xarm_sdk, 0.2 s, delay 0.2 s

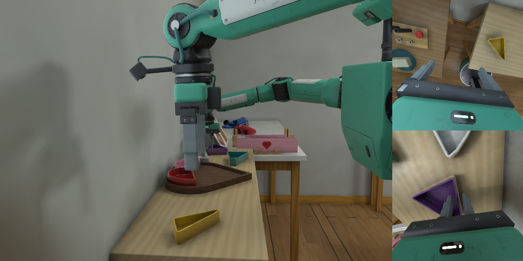R 635 -650 31, 0 0 -100, 99 -11 0, 24. L 558 434 248, 0 0 -100, 0 -100 0, 110. Base. Camera 486 992 376, 12 -98 -15, -99 -12 -3
right.set_servo_cartesian([634.6, -649.5, 30.8, 179.8, 0.0, 83.7])
right.set_gripper_position(182)
left.set_servo_cartesian([557.8, 433.5, 247.6, 180.0, 0.1, 0.0])
left.set_gripper_position(850)
base.move(0.0, 0.0, 0.0)

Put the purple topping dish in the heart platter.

right.set_servo_cartesian([634.3, -649.5, 31.5, 179.7, 0.0, 83.7])
right.set_gripper_position(0)
left.set_servo_cartesian([557.9, 433.6, 247.5, 179.9, 0.1, 0.0])
base.move(0.0, 0.2, 0.0)
